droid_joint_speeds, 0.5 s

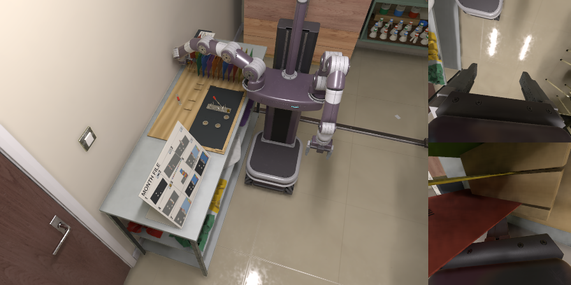R joints 105 67 13 49 -52 50 16, -220 -722 48, -64 -4 -77, 77 5 -64, 0. L joints 7 13 32 103 0 32 -7, 402 228 114, 0 0 -100, 0 100 0, 94. Torso joints 685. Base. Camera 1373 61 1482, -54 -22 -81, -29 95 -6

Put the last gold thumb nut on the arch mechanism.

[0.07, 0.11, -0.03, -0.10, -0.10, -0.03, -0.03, 1.00, 0.00, 0.00, 0.00, 0.00, 0.00, 0.00, 0.00, 0.00, 0.000, 0.000, 0.000, 0.000]
